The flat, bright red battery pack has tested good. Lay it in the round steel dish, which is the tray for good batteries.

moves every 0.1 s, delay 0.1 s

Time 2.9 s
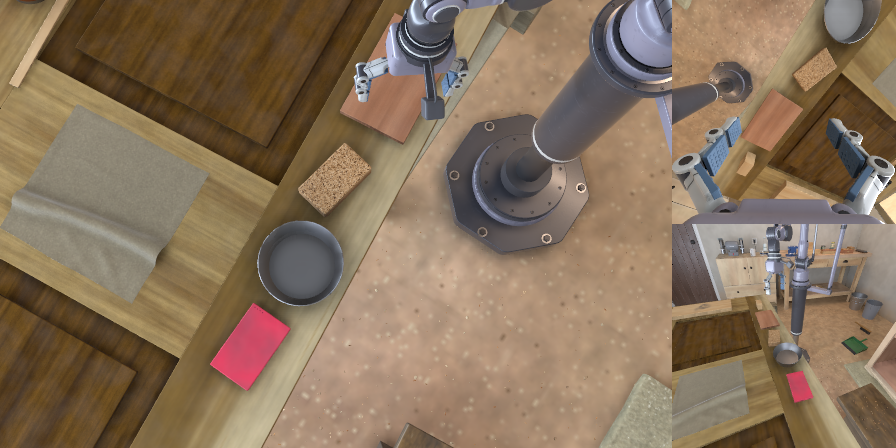C578 R525749349492599491401491490106

hold
R494503492498501501500
R485508479496504503500
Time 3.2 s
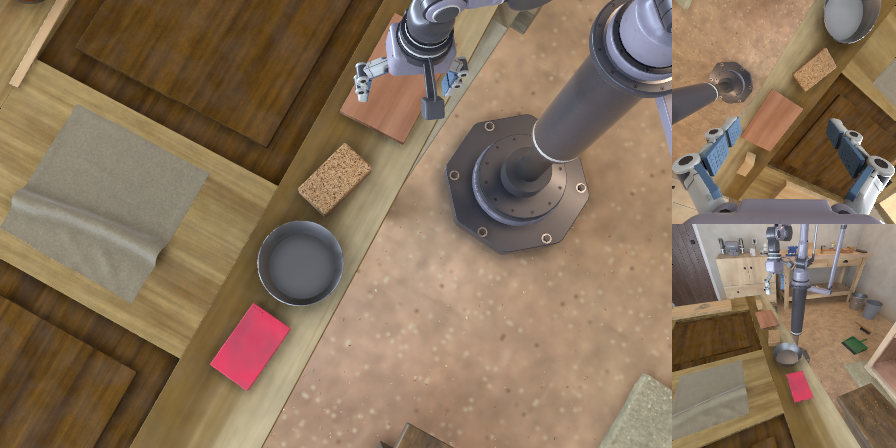C578 R525749348492599491401491490106

R478512468493506505500
R473515461491508505500
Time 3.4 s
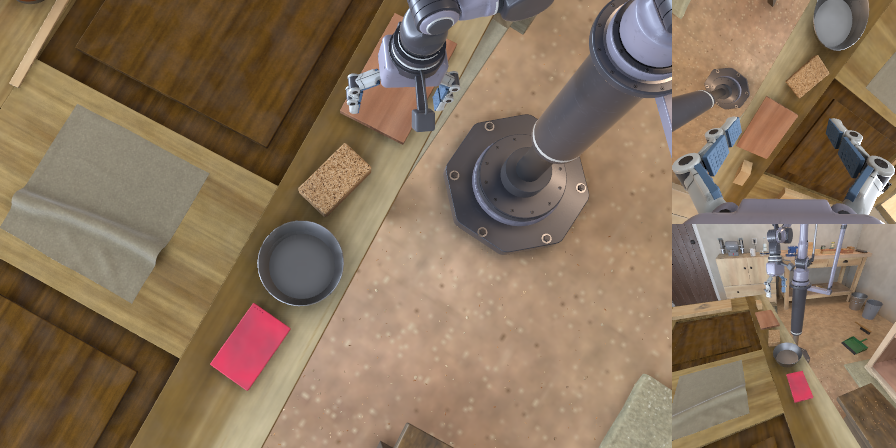C578 R521751343488598487401487494106

R470516458489509505500
R469516457488509505500
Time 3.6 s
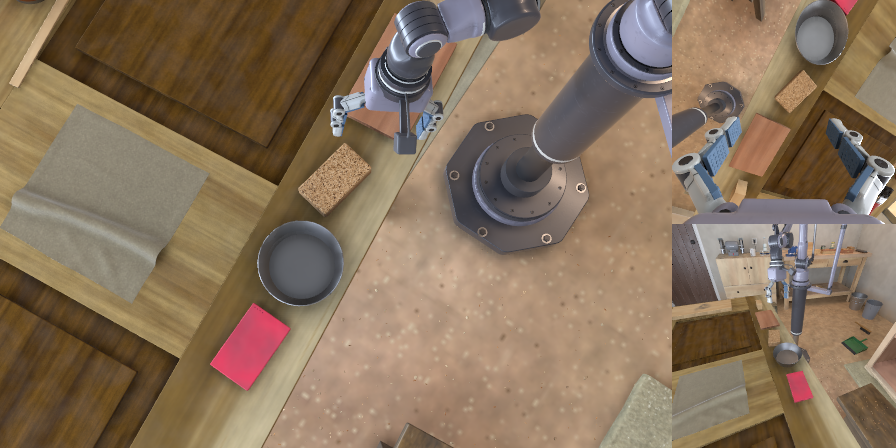C578 R515755334484597481401484501106

R470517458488509504500
R470517458488510503500
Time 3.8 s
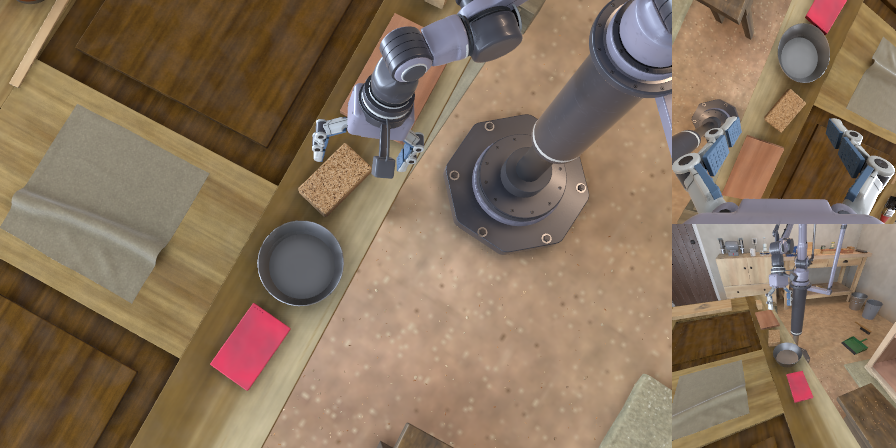C578 R509758324479594474402481509106

R470517458488510503500
R470518457487510503500
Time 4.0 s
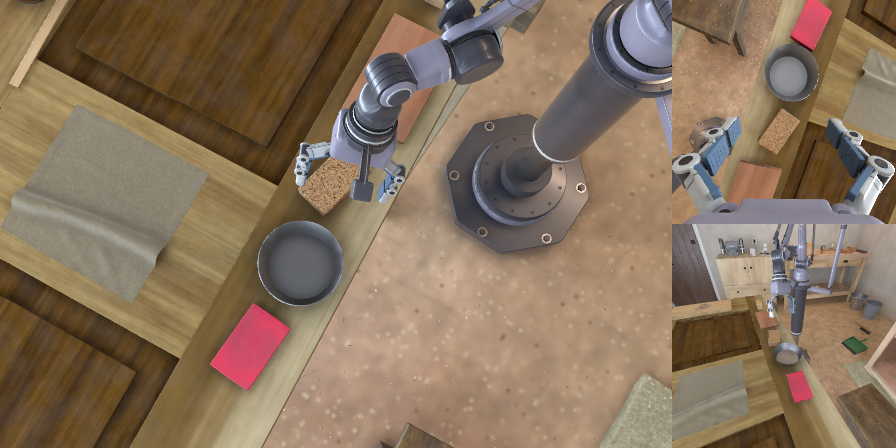C578 R502762315475591467404480519106

R470519458486511502500
R471519458486511501500
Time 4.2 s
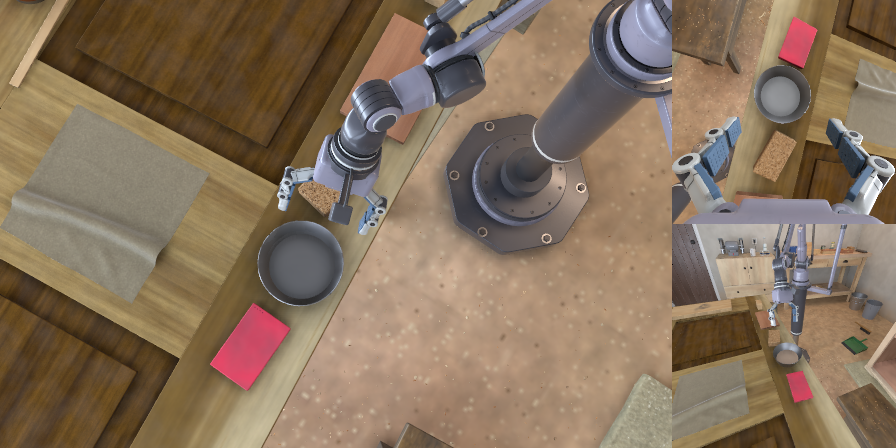C578 R496766306471587461406481528106

R471519459486511500500
R471520459486510500500
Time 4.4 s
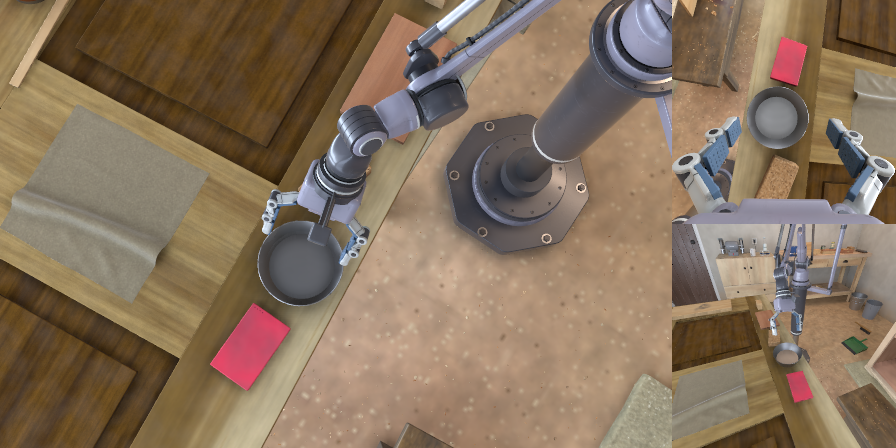C578 R489770296467583454409484537106

R471521459486510499500
R471521459485511499500
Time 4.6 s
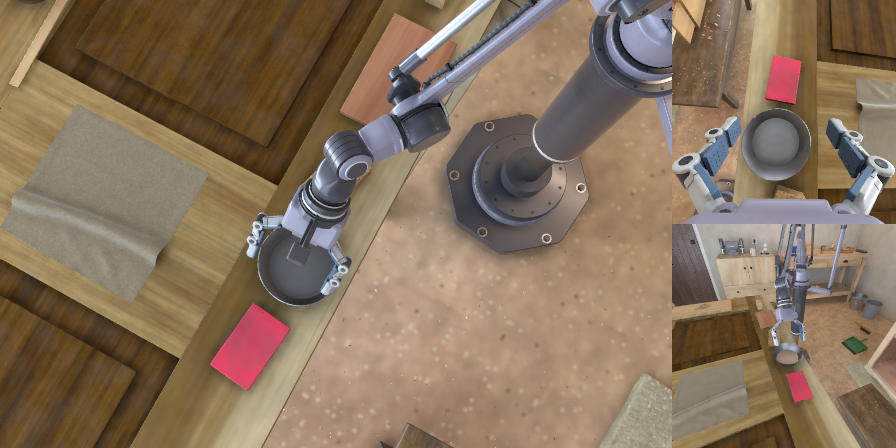C578 R483775287464578449412489546106

R473521462487509499500
R476520467490506499500
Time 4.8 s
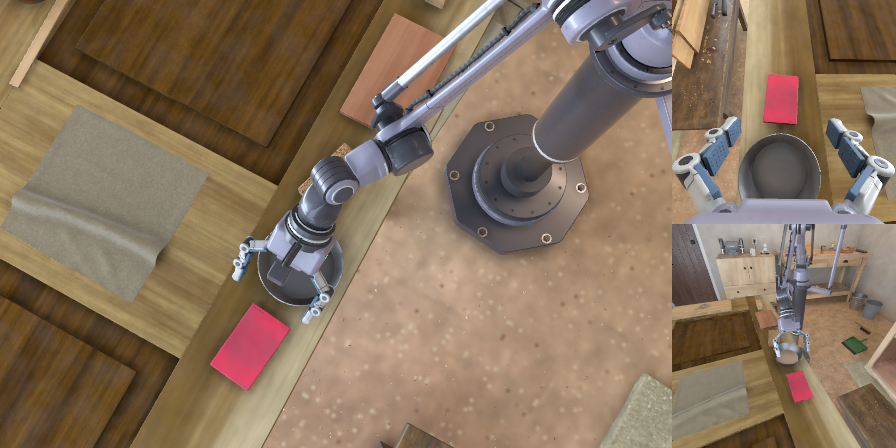C578 R477779278460572444416495553106

R481516473494503499500
R486512481498500500500
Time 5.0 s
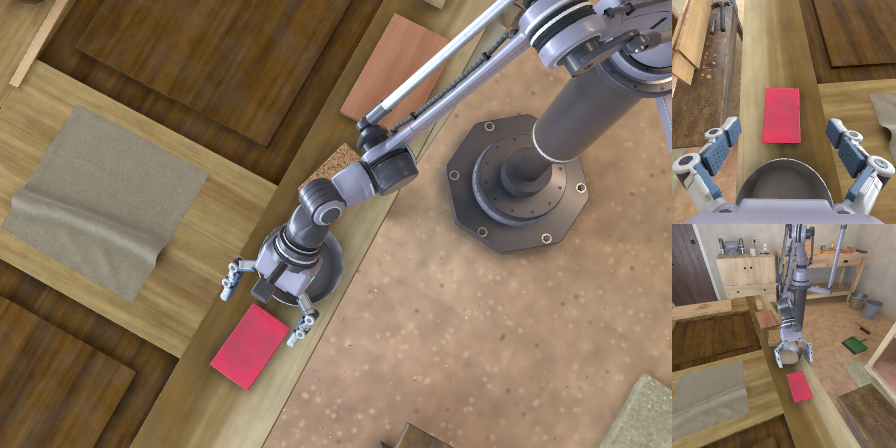C578 R472783271459569440418500557106

R492508489
hold
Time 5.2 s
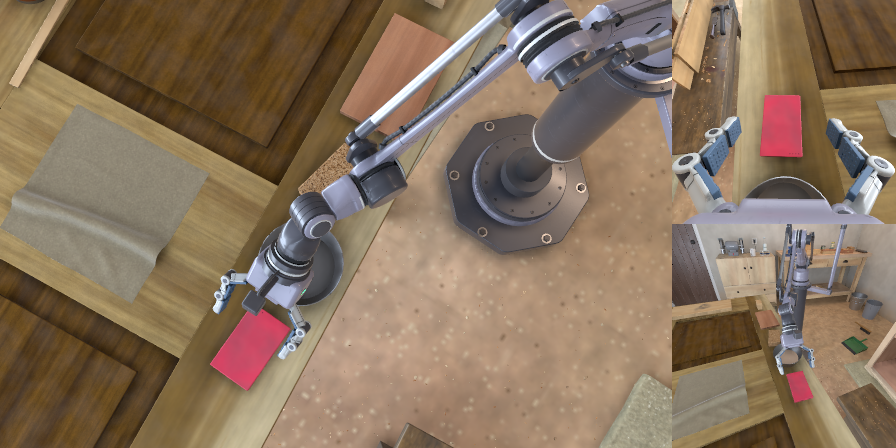C578 R470786268459569440417500556106

hold
R500500500
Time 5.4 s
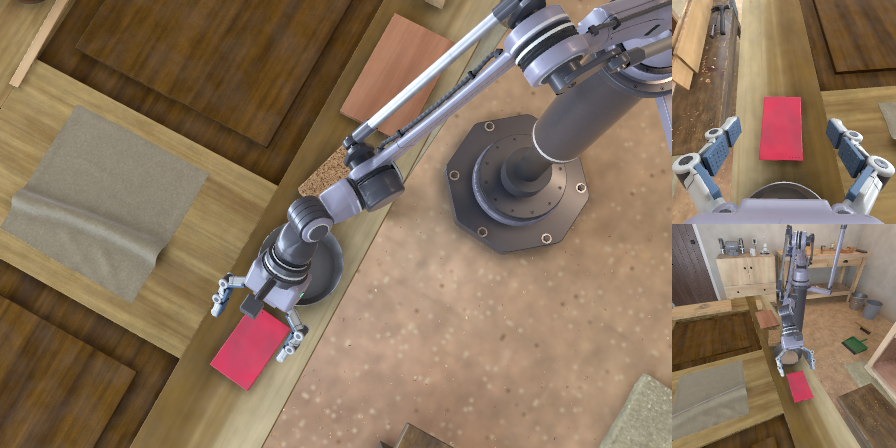C578 R469786267459569440417500556106

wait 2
R500501500500500500495
R499508497
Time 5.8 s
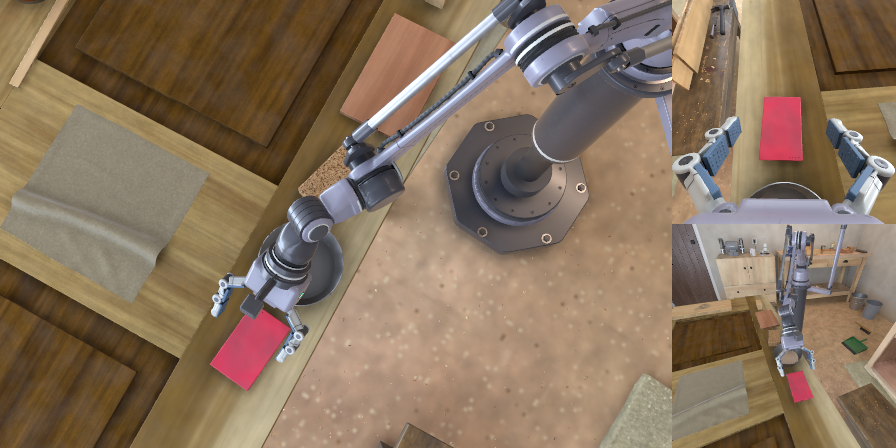C578 R469786267459568440417500556106

R498516495500500499490
R498520494
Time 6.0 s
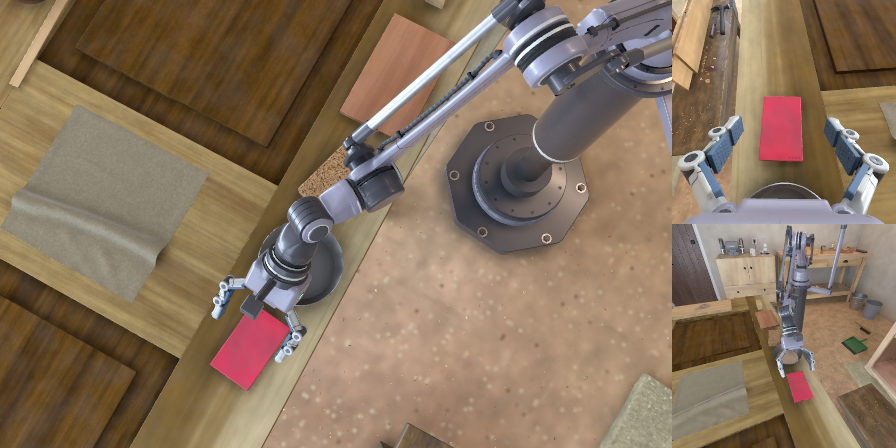C578 R469788267459569440417500556101

R498522495500500500497
R498519495
